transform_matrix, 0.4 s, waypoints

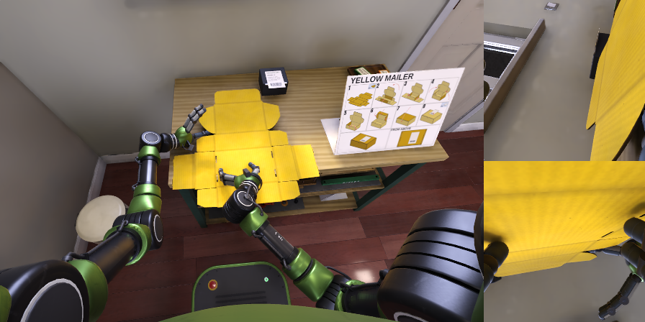R 504 -22 24, 77 27 -57, -28 96 8, 100, tips 0 -59 145, 12 58 146, -12 58 146. L 699 75 88, 44 -86 25, 12 -22 -97, 126, tips 0 76 145, 12 -74 147, -12 -74 147. Base. Head -5 59. Camera 100 -5 759, 51 -5 -86, -9 -100 0
right matrix: -0.571 -0.277 0.773 0.504 -0.096 0.957 0.273 -0.022 -0.815 0.082 -0.573 0.024; gripper: 0.100; thumb: 0.000 -0.059 0.145; index: 0.012 0.058 0.146; middle: -0.012 0.058 0.146
left matrix: -0.888 0.116 0.445 0.699 -0.460 -0.223 -0.860 0.075 -0.001 -0.968 0.252 0.088; gripper: 0.126; thumb: 0.000 0.076 0.145; index: 0.012 -0.074 0.147; middle: -0.012 -0.074 0.147
base: 0.000 0.000 0.000
head: -0.089 1.030

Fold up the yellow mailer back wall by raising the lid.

right matrix: -0.573 -0.278 0.771 0.507 -0.095 0.957 0.275 -0.022 -0.814 0.085 -0.575 0.010; gripper: 0.101
left matrix: -0.880 0.122 0.458 0.698 -0.474 -0.227 -0.851 0.075 0.000 -0.966 0.258 0.088; thumb: 0.000 0.075 0.146
